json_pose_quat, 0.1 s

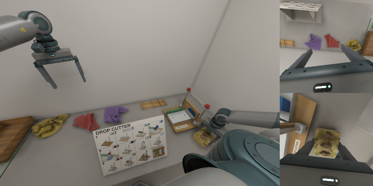R 195 -622 863, 0 0 -100, -100 -4 0, 93. L 682 99 1285, 0 0 -100, 0 100 0, 128. Base. Camera 130 -42 1568, 68 -35 -64, -46 -89 0
{"right": {"position": [0.195, -0.622, 0.863], "rotation": [0.000, -0.720, 0.694, 0.001], "gripper": 0.093}, "left": {"position": [0.682, 0.099, 1.285], "rotation": [0.001, 0.000, -1.000, -0.001], "gripper": 0.128}, "base": [0.000, 0.000, 0.000]}

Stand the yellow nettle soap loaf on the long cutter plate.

{"right": {"position": [0.196, -0.621, 0.863], "gripper": 0.087}}
